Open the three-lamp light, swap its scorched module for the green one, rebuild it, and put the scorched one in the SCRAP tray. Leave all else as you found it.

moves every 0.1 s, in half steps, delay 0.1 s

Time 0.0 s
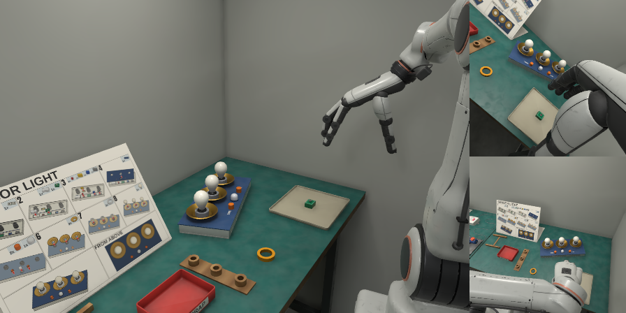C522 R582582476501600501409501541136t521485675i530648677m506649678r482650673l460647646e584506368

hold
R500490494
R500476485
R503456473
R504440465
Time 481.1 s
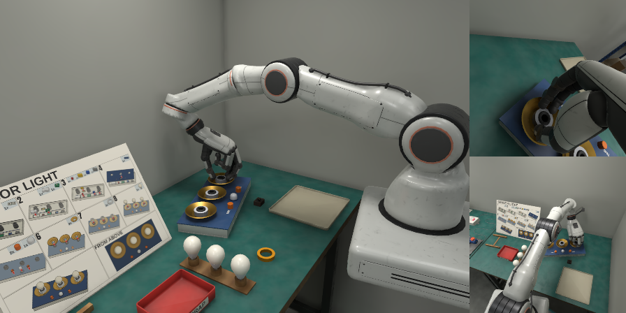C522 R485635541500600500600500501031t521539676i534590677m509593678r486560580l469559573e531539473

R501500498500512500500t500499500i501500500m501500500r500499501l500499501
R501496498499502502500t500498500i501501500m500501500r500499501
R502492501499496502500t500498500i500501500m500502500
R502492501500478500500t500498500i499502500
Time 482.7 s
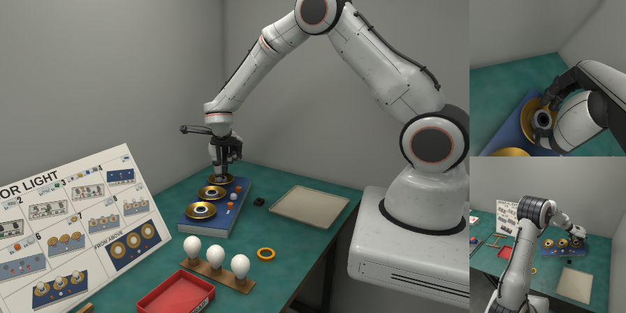C522 R484634540501600500499500600045t521533677i534599678m509600678r486557593l469556583e548499461

R503500497499422502500t500506500i500494500m500495500
R504502500501458503500t500505500i500494500m500495500
R502504501t500499500i500494500m500495500
Rt500502499i499498499m500499499
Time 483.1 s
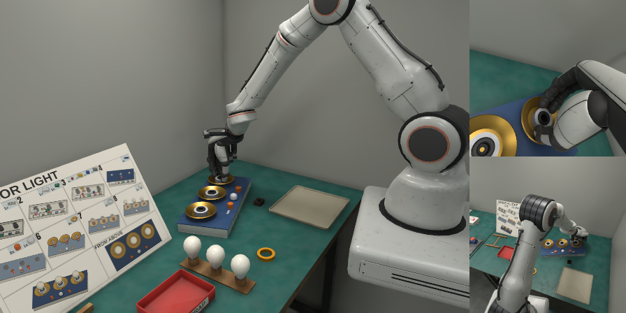C522 R485634539501600500455500589033t522538677i534592679m509594678r486557594l470555584e556494463

Rt501510497i499497498m500497498r500500498l500501498
Rt501518496i499494498m500495498r500500496l501501496
Rt502521495i499492498m500492498
R501500503500516500500t502519495r499500496l501501496
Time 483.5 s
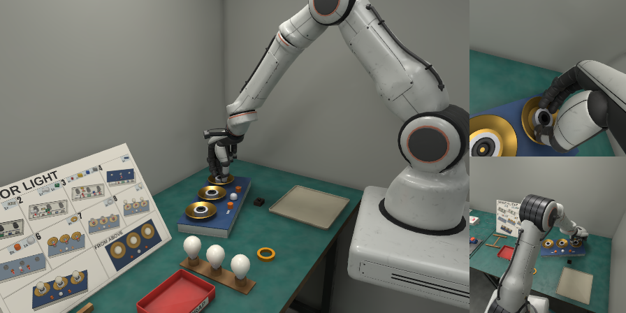C522 R485635539500600500455500590031t521539676i534591678m509593677r486557591l470556582e556495463

R500502504500550500500t501514496i499494498m499494498r499500496l501501497
R500502504500580500500t501509498i499496499m499497499r500500496l500501497
R501502503500592500500t500506499i499499500m500499500r500501497l500501497
R501502503501594498500l500500499
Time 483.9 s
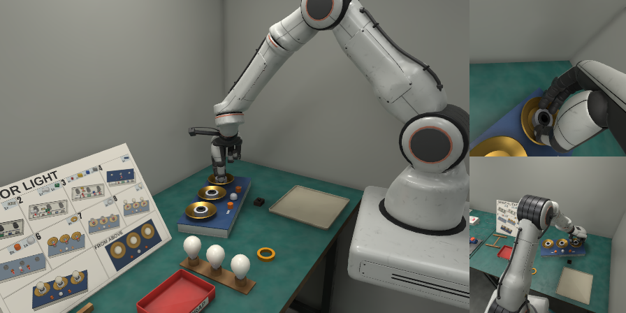C522 R484634540499600500496500600032t521539676i534590678m508593677r486557586l470557577e551497461

R502502501501594498500
R502502501501594498500t501508499r500501502l501499502
R504502502499592497500t502508499
R504502502499590497500m500498499r500500502
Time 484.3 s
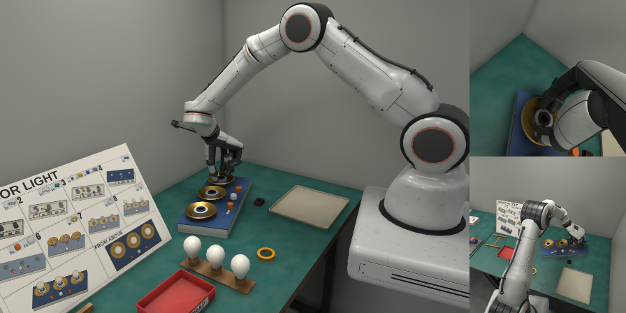C522 R485634540499600501562500578032t520539677i533591678m509593678r486558586l470557578e540508462

R504502502499586497500l500500501
R504502500498580499500
R504502500497570501500
R503502499497560501500
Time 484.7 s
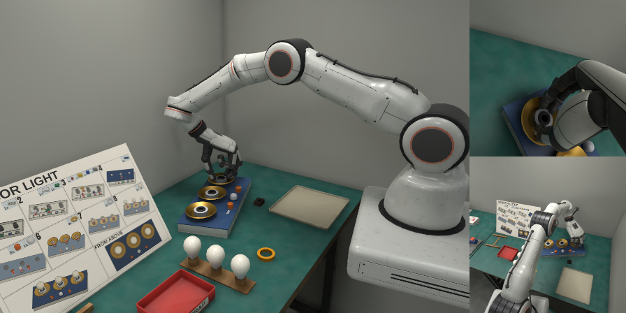C522 R485634541500600501596500527032t521539677i533591678m509594678r486558588l469557579e533527469

R503502499498556499500
R503502499498542499500t501503499m500498499
R503502499500520500500t500499500i500499500m500499500
R503500499t500498500i500501500m500501500
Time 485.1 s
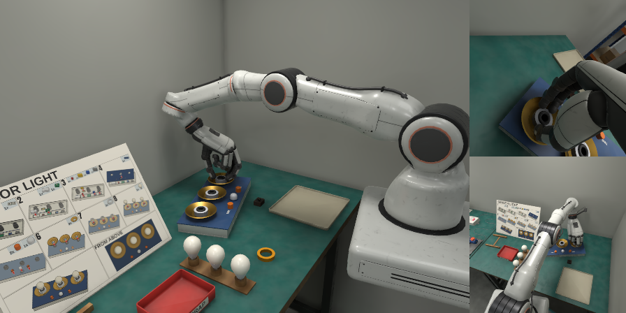C522 R485634541500600500600500493032t521539677i534592678m509594678r486558588l469557579e531545475

R503496499t500498500i500502500m500502500
R503494499499488502500t500498500i500503500m500503500
R503494499499464502500t500497500i500503500m500503500
R502494496500448500500t500495500i500506500m500504500r500499502l500499502
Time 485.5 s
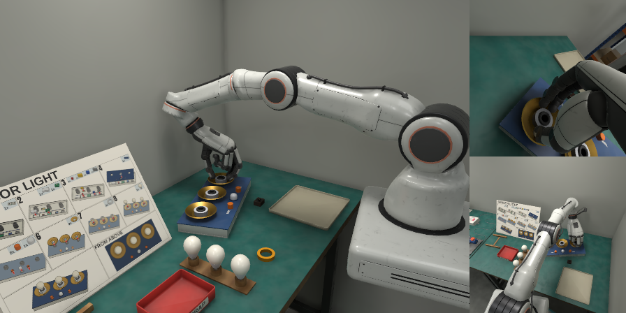C522 R485634541500600500600500499038t521537677i534594678m509597678r486558588l469557579e531544475

R500496496500442500500r500500503l501499503
R499496497500432500500r500500503l501499503
R500496500503422499500i500502500r500500503l500500503
R501496498503416499500t501499500r500500503l500500503
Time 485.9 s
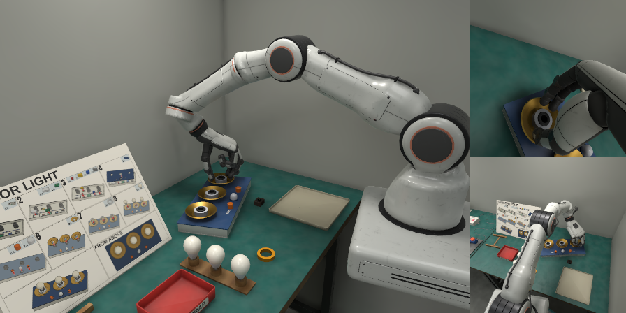C522 R485634541500600499589500546045t521533677i533599678m509600678r486558591l470556582e533525469

R501496498502410501500r500499502
R501498498502408501500
R502498496502410501500
R502498496502410501500
